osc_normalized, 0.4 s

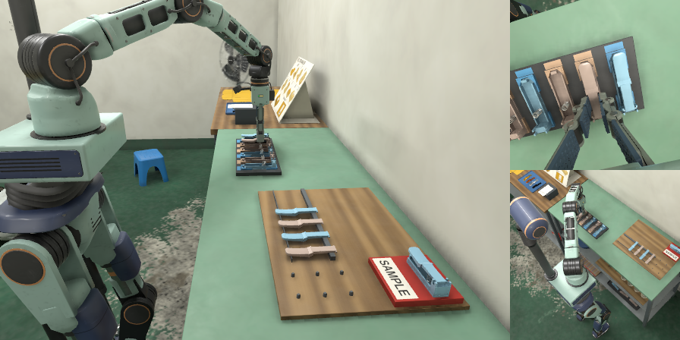R 481 484 54, 1 0 -100, 1 100 0, 17. Base. Camera 394 -793 435, 5 93 -38, 100 -5 0

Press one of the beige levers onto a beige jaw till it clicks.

[0.004, 0.000, 0.062, 0.004, 0.002, 0.011, 0.58, 0.000, 0.000, 0.000]
